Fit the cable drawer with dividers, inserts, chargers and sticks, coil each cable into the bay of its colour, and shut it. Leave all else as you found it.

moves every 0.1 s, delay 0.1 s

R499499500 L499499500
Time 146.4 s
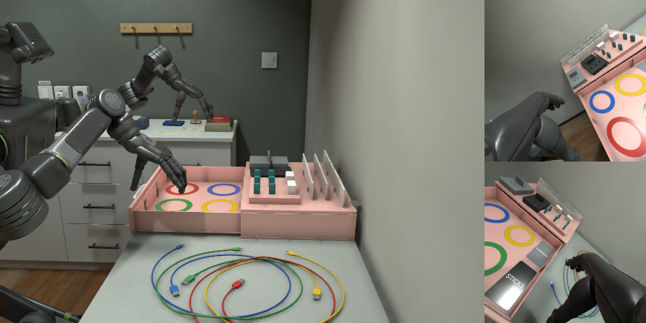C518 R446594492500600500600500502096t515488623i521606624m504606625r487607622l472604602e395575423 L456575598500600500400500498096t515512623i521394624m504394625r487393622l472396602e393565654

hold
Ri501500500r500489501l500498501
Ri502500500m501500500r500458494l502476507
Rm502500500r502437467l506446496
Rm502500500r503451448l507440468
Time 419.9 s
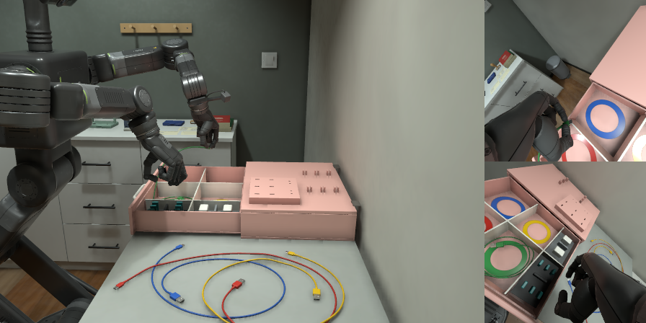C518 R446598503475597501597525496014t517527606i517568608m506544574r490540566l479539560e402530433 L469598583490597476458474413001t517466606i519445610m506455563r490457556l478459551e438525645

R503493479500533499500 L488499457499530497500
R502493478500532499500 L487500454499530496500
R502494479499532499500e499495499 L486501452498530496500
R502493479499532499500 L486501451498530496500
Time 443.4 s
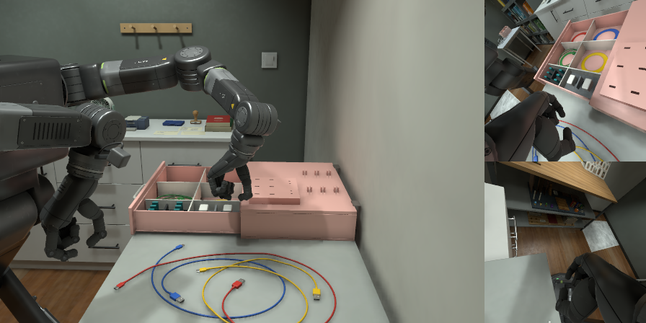C518 R429596421519597513421523443008t518531606i518563608m506544574r490540566l478539560e400528372 L495601484517598490585480451011t518471607i518435608m506457574r490460566l478461560e466528535

R507505557500526500500 L504502507
R507505557500526500500 L501500502
R508505557501525500500 L499499499500500499500
R508505556501526500500e522516537
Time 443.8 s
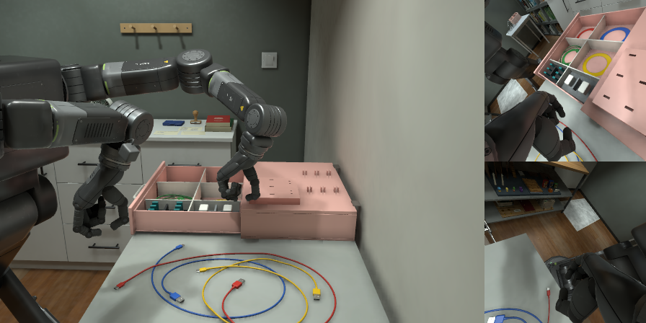C518 R432598441521598506407522470008t518531606i518563608m506544574r490540566l478539560e409530383 L497603487518598491589479458011t518471607i518435608m506457574r490460566l478461560e466529536

R507505556500525500500
R507505556500526500500 L499498500500500500500
R507505554501524500500e514516537
R507504548501522500500e509526530
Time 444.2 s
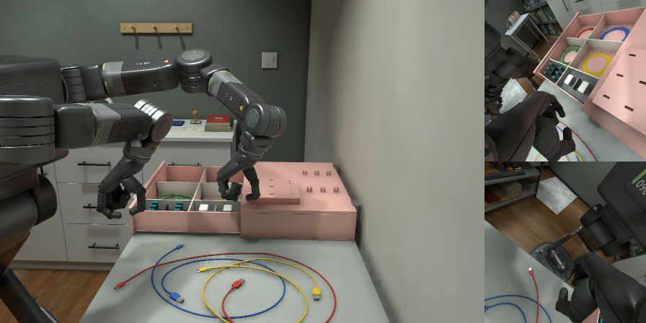C518 R436601466521598497403521508008t518531606i518563608m506544574r490540566l478539560e419537403 L497603487519598491589479459011t518471607i518435608m506457574r490460566l478461560e466529536

R505503536501517500500e506524524
R503502524501512500500 L498499498
R501500512501506499500
R499500504
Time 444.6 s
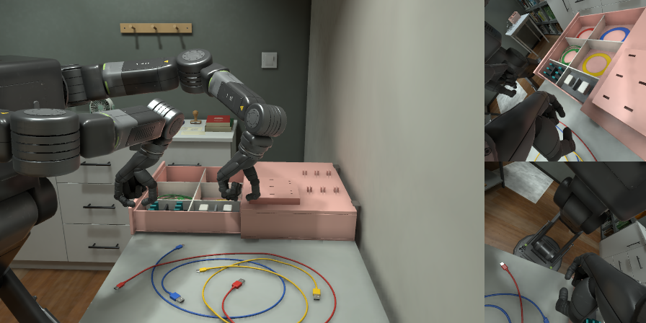C518 R438602479519598494406520528008t518531606i518563608m506544574r490540566l478539560e421543410 L497603487519598491589479459011t518471607i518435608m506457574r490460566l478461560e466529536

hold
hold
hold
hold
